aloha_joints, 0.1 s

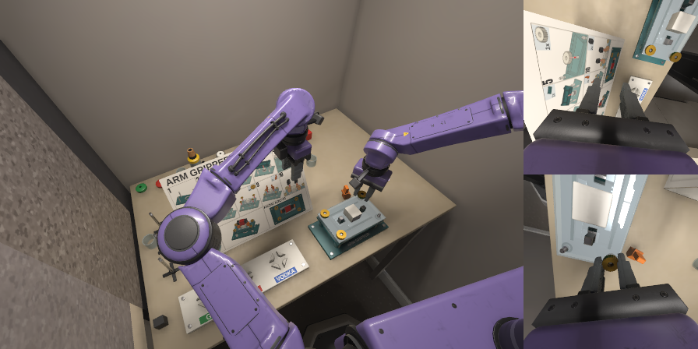R joints 138 15 35 107 119 59 -91, 464 -108 94, 0 0 -100, 81 59 0, 27. L joints 103 33 95 89 -34 -128 -153, 520 119 232, 0 0 -100, -97 -23 0, 37. Torso joints 749. Base. Camera 105 282 747, 63 -12 -77, -26 -96 -7
[1.791, 0.576, 1.665, 1.558, -0.588, -2.238, -2.665, 0.39, 2.404, 0.269, 0.607, 1.876, 2.081, 1.037, -1.581, 0.28, 0.749, 0.000, 0.000, 0.000]

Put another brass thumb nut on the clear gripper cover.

[1.791, 0.576, 1.666, 1.556, -0.588, -2.238, -2.667, 0.39, 2.451, 0.200, 0.544, 1.880, 2.212, 0.975, -1.015, 0.00, 0.749, 0.000, 0.000, 0.000]
